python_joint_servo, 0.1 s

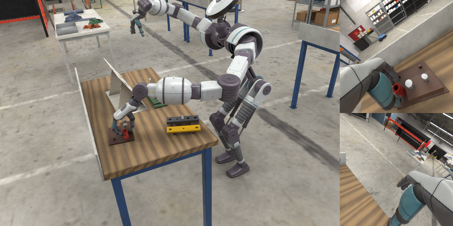R joints 170 75 -115 116 -107 115 -81, 591 -517 334, 1 1 -100, 31 -95 -1, 119, tips 21 -14 152, 30 130 154, 6 130 155. L joints 109 48 -76 75 64 -61 29, 950 367 62, 0 0 -100, -100 0 0, 41, tips 21 -27 153, 33 -89 155, 9 -89 154. Torso joints 395. Base. Camera 1108 1621 894, -27 -81 -52, -93 36 -8
right.servo_j([2.961, 1.311, -2.000, 2.017, -1.861, 2.015, -1.417])
right.gripper.move(0.119)
right.move_thumb(0.021, -0.014, 0.152)
right.move_index(0.030, 0.130, 0.154)
right.move_middle(0.006, 0.130, 0.155)
left.servo_j([1.909, 0.841, -1.322, 1.306, 1.118, -1.058, 0.511])
left.gripper.move(0.041)
left.move_thumb(0.021, -0.027, 0.153)
left.move_index(0.033, -0.089, 0.155)
left.move_middle(0.009, -0.089, 0.154)
torso.move(0.395)
base.move(0.000, 0.000, 0.000)

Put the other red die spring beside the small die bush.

left.gripper.move(0.035)
left.move_thumb(0.021, -0.031, 0.153)
left.move_index(0.033, -0.085, 0.155)
left.move_middle(0.009, -0.085, 0.154)
